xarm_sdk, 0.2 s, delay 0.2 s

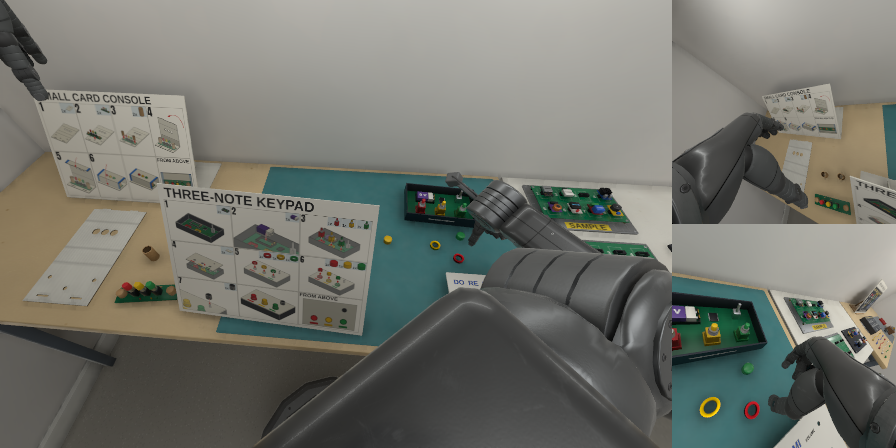R 173 -566 78, 1 -1 -100, -1 -100 1, 29, tips 15 16 124, 15 77 125, 6 44 74, -10 40 66, -22 39 59. L 601 59 467, 0 0 -100, -100 0 0, 96, tips 15 12 123, 21 -106 124, 4 -106 125, -13 -107 122, -28 -104 102. Base. Head -35 52. Camera 54 -46 642, 50 -35 -79, -57 -82 0
right.set_servo_cartesian([173.3, -566.2, 77.5, 179.5, -0.7, -0.8])
right.set_gripper_position(261)
right.move_thumb(15.0, 15.9, 124.2)
right.move_index(15.5, 77.3, 125.2)
right.move_middle(5.9, 43.5, 74.3)
right.move_ring(-10.1, 40.1, 65.9)
right.move_little(-21.7, 39.1, 59.1)
left.set_servo_cartesian([601.1, 58.7, 467.3, -179.8, 0.2, -90.0])
left.set_gripper_position(850)
left.move_thumb(15.1, 12.0, 123.1)
left.move_index(21.1, -105.7, 124.2)
left.move_middle(4.0, -106.2, 125.3)
left.move_ring(-12.5, -106.9, 121.5)
left.move_little(-28.1, -104.4, 102.2)
base.move(0.0, 0.0, 0.0)
head.move(-35.1, 52.3)

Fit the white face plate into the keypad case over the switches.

right.set_servo_cartesian([130.2, -535.4, 75.8, 179.2, -0.2, 16.9])
right.set_gripper_position(259)
right.move_thumb(15.5, 15.2, 123.9)
right.move_index(15.5, 76.4, 125.2)
right.move_middle(5.9, 43.5, 74.4)
right.move_ring(-10.2, 40.2, 65.7)
right.move_little(-21.5, 39.2, 59.2)
left.set_servo_cartesian([600.9, 58.8, 467.2, -179.8, 0.2, -90.0])
base.move(0.0, -0.1, 0.0)
